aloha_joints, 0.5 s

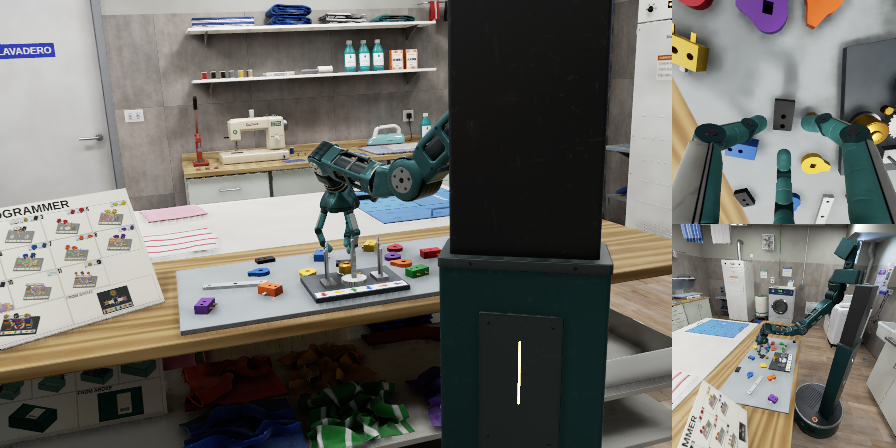R joints -64 40 63 -37 -87 -114, 375 453 64, 0 0 -100, -100 8 0, 47, tips 0 -32 153, 28 16 152, -27 16 153. Torso joints 715. Base. Camera -1010 -24 473, 92 32 -23, 32 -95 -5
[-1.117, 0.700, 1.094, -0.646, -1.512, -1.998, 0.32, 0.000, -0.032, 0.153, 0.028, 0.016, 0.152, -0.027, 0.016, 0.153, 0.715, 0.000, 0.000, 0.000]

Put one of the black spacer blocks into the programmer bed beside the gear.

[-1.115, 0.687, 1.036, -0.654, -1.455, -1.943, 0.32, 0.000, -0.032, 0.152, 0.027, 0.016, 0.152, -0.027, 0.015, 0.153, 0.715, 0.000, 0.000, 0.000]
